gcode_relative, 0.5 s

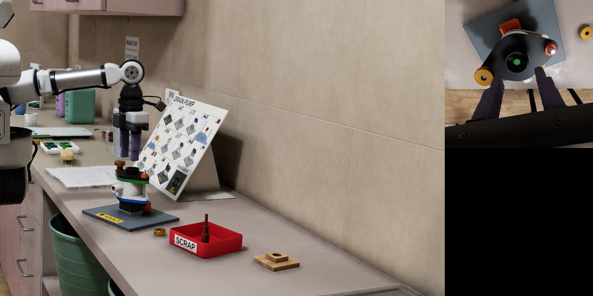R 625 212 1090, 0 0 -100, 13 -99 0, 43. Base. Camera -60 -1390 1434, 51 84 -18, 86 -51 6

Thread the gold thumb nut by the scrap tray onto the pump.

G91 G1 X8.3 Y-73.4 Z-18.7 A-0.1 B0.2 C19.5 S43.2
